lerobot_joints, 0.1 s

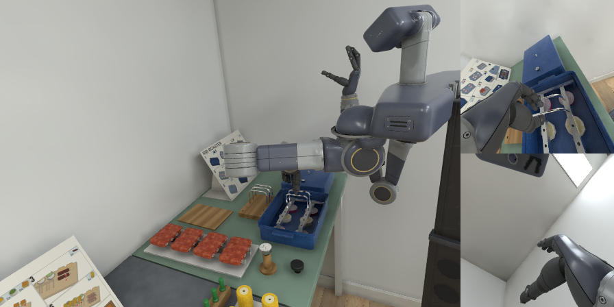R joints -34 19 24 133 -8 25 12, 334 -155 630, 66 13 74, -70 -27 67, 96, tips 15 -12 123, 21 106 124, 4 106 125, -13 107 122, -28 104 102. L joints 42 92 -108 115 66 -39 30, 408 43 150, 0 0 -100, -58 81 0, 15, tips 15 -32 125, 24 -62 126, 6 -62 125, -10 -41 65, -21 -39 59. Torso joints 685. Base. Camera -214 872 694, 73 -60 -33, -66 -74 -13
{"right_j1.pos": -34.5, "right_j2.pos": 18.5, "right_j3.pos": 24.3, "right_j4.pos": 132.6, "right_j5.pos": -7.8, "right_j6.pos": 25.2, "right_j7.pos": 12.2, "right_grip.pos": 100, "right_thumb_x.pos": 15.0, "right_thumb_y.pos": -12.1, "right_thumb_z.pos": 123.1, "right_index_x.pos": 21.1, "right_index_y.pos": 105.7, "right_index_z.pos": 124.2, "right_middle_x.pos": 4.0, "right_middle_y.pos": 106.4, "right_middle_z.pos": 125.3, "right_ring_x.pos": -12.5, "right_ring_y.pos": 106.7, "right_ring_z.pos": 121.6, "right_little_x.pos": -28.1, "right_little_y.pos": 104.4, "right_little_z.pos": 102.2, "left_j1.pos": 42.4, "left_j2.pos": 92.0, "left_j3.pos": -107.6, "left_j4.pos": 115.2, "left_j5.pos": 66.1, "left_j6.pos": -39.1, "left_j7.pos": 29.7, "left_grip.pos": 15, "left_thumb_x.pos": 14.8, "left_thumb_y.pos": -32.0, "left_thumb_z.pos": 124.8, "left_index_x.pos": 23.6, "left_index_y.pos": -61.9, "left_index_z.pos": 125.5, "left_middle_x.pos": 6.4, "left_middle_y.pos": -61.8, "left_middle_z.pos": 125.0, "left_ring_x.pos": -9.9, "left_ring_y.pos": -41.2, "left_ring_z.pos": 64.6, "left_little_x.pos": -21.3, "left_little_y.pos": -39.3, "left_little_z.pos": 59.2, "t1.pos": 684.8, "forward.pos": 0.0, "left.pos": 0.0, "turn_left.pos": 0.0}

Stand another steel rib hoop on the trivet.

{"right_j1.pos": -34.4, "right_j2.pos": 18.5, "right_j3.pos": 24.3, "right_j4.pos": 132.5, "right_j5.pos": -7.8, "right_j6.pos": 25.2, "right_j7.pos": 12.2, "right_grip.pos": 100, "right_thumb_x.pos": 14.9, "right_thumb_y.pos": -12.0, "right_thumb_z.pos": 123.1, "right_index_x.pos": 21.1, "right_index_y.pos": 105.6, "right_index_z.pos": 124.3, "right_middle_x.pos": 3.9, "right_middle_y.pos": 106.3, "right_middle_z.pos": 125.3, "right_ring_x.pos": -12.6, "right_ring_y.pos": 106.7, "right_ring_z.pos": 121.6, "right_little_x.pos": -28.2, "right_little_y.pos": 104.3, "right_little_z.pos": 102.2, "left_j1.pos": 41.8, "left_j2.pos": 94.6, "left_j3.pos": -106.3, "left_j4.pos": 112.1, "left_j5.pos": 73.1, "left_j6.pos": -38.2, "left_j7.pos": 24.6, "left_grip.pos": 15, "left_thumb_x.pos": 14.9, "left_thumb_y.pos": -32.1, "left_thumb_z.pos": 124.8, "left_index_x.pos": 23.6, "left_index_y.pos": -61.7, "left_index_z.pos": 125.5, "left_middle_x.pos": 6.3, "left_middle_y.pos": -61.6, "left_middle_z.pos": 124.9, "left_ring_x.pos": -9.9, "left_ring_y.pos": -40.2, "left_ring_z.pos": 65.6, "left_little_x.pos": -20.9, "left_little_y.pos": -39.4, "left_little_z.pos": 59.6, "t1.pos": 684.8, "forward.pos": -0.1, "left.pos": 0.1, "turn_left.pos": 0.0}
